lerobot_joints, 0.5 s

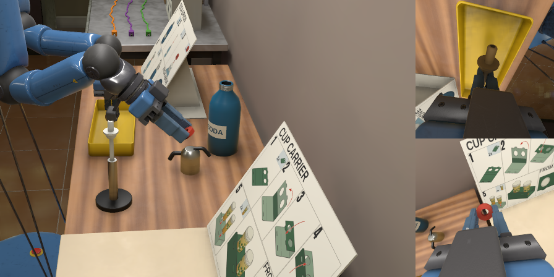R joints 51 -2 123 23 -76 -25, 439 -521 299, 71 -28 -65, -36 -93 0, 32. L joints -43 2 95 -10 -102 -60, 358 5 96, 4 19 -98, -98 20 0, 9. Torso joints 792. Base. Camera 154 -1592 894, 27 83 -48, 96 -28 4
{"right_j1.pos": 50.5, "right_j2.pos": -2.1, "right_j3.pos": 123.1, "right_j4.pos": 22.6, "right_j5.pos": -76.1, "right_j6.pos": -25.5, "right_grip.pos": 34, "left_j1.pos": -43.2, "left_j2.pos": 1.9, "left_j3.pos": 94.9, "left_j4.pos": -9.6, "left_j5.pos": -102.4, "left_j6.pos": -60.2, "left_grip.pos": 10, "t1.pos": 792.0, "forward.pos": 0.0, "left.pos": 0.0, "turn_left.pos": 0.0}

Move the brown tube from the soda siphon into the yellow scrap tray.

{"right_j1.pos": 50.5, "right_j2.pos": -2.1, "right_j3.pos": 123.1, "right_j4.pos": 22.5, "right_j5.pos": -76.1, "right_j6.pos": -25.4, "right_grip.pos": 29, "left_j1.pos": -43.4, "left_j2.pos": 2.2, "left_j3.pos": 90.3, "left_j4.pos": -9.5, "left_j5.pos": -98.1, "left_j6.pos": -59.2, "left_grip.pos": 7, "t1.pos": 792.0, "forward.pos": 0.0, "left.pos": 0.1, "turn_left.pos": 0.0}
